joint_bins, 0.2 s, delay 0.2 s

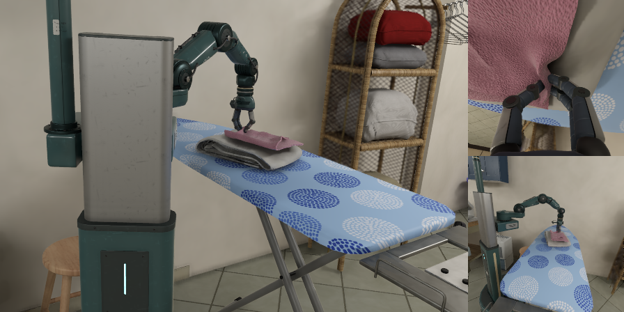R joints 34 2 55 70 -2 55 -92, 515 -325 982, -2 -2 -100, 54 84 -3, 1, tips 0 -8 122, 10 9 123, -10 7 122. Torso joints 787. Camera -1167 -163 1385, 95 -8 -29, -6 -100 6

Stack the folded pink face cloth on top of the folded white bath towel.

128 128 128 127 128 129 128 0 128 125 131 128 131 130 128 130 130 128
